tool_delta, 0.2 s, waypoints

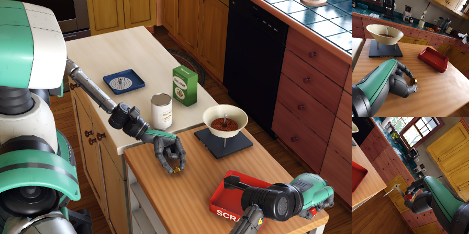R 290 725 629, 42 90 12, 60 -38 70, 10, tips 16 33 124, 25 58 126, 6 56 125, -10 43 56, -22 41 51. L 2 902 939, 33 60 -73, -91 1 -41, 12, tips 17 -28 124, 16 -64 126, 7 -45 63, -10 -43 56, -22 -42 51. Base. Camera 922, 0 61 79, 100 0 0

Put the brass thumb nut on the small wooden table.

R501500499500500500490t504527490i496483493m499489495r500500500l500500500 L501499499499497501507t500507500i500492500m500501504r500502504l501502502 B500500500
